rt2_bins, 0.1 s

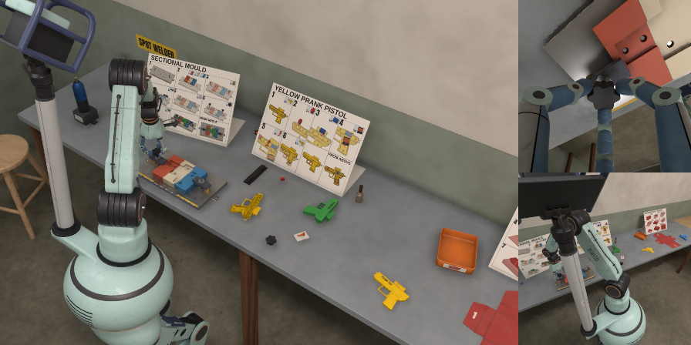R 370 276 87, 0 0 -100, -91 -41 0, 30, tips 0 -25 146, 20 11 146, -19 11 146. Base. Camera -675 -955 1444, 59 42 -68, 58 -82 0

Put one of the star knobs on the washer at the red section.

0 128 128 127 125 131 128 227 128 128 128 128 128 128 128 128 128 128 128 128
